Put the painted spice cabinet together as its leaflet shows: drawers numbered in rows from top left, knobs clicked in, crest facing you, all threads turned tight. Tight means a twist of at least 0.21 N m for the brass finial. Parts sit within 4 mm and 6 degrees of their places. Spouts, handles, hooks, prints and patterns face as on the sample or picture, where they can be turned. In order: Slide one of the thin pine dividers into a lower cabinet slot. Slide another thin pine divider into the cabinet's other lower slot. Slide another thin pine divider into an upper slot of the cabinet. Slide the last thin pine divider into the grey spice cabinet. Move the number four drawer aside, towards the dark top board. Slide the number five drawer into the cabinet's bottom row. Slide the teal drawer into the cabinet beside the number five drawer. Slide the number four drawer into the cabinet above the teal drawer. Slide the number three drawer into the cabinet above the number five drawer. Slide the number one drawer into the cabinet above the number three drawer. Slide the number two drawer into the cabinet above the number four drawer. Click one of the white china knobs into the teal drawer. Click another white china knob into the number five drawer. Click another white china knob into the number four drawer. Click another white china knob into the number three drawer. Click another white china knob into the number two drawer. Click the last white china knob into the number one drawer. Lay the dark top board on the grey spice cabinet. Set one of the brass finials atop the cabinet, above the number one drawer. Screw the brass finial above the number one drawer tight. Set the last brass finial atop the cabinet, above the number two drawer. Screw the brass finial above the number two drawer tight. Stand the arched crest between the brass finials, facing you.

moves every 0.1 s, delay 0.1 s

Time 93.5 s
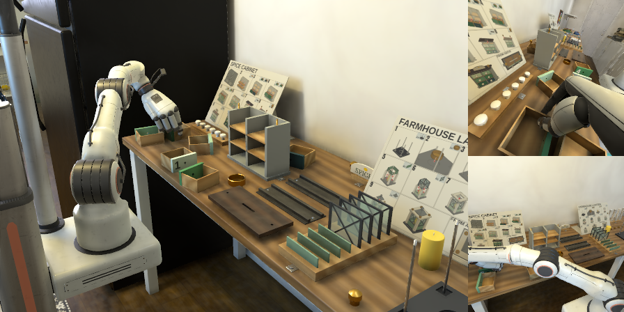C523 R440664703528594519556500417000t521553677i523579679m509562606r486557594l470555584e402599612

Rt500507498i501491497m500500499r500500499
Rt502520492i503478491m500500496r500500496l500501497
Rt504533485i506466484m500499495l501500496
Rt504537483i507464482m500500495r500500496l501501496
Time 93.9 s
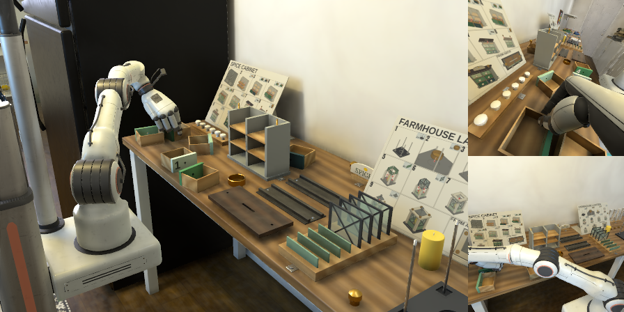C523 R440664703528594519556500417000t521555677i523575679m509562604r486557593l470556584e402599612

Ri507463482m500500495r500500496l501501496
Rt505536484m500500496r500500496
Rm500500496r499500496l500501497
Rm500500496r499501496l500501497
